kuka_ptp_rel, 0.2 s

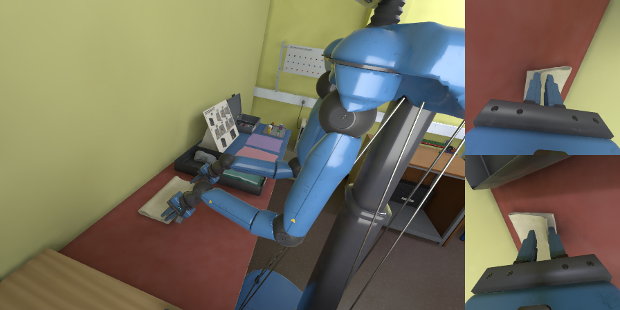R joints -14 -1 93 -11 -54 -72, 564 -128 35, 64 0 -77, -77 0 -64, 26. L joints -15 0 92 -12 -54 -71, 569 124 35, 65 0 -76, 76 1 65, 13. Torso joints 728. Base. Camera 183 761 704, 21 -87 -45, -94 -30 14

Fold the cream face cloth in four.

R: PTP_REL {A1 -0.44, A2 -0.90, A3 2.38, A4 -0.13, A5 -1.52, A6 0.20}
R: GRIP(35.0)
L: PTP_REL {A1 -0.01, A2 -1.37, A3 2.76, A4 0.18, A5 -1.32, A6 -0.33}
L: GRIP(34.0)
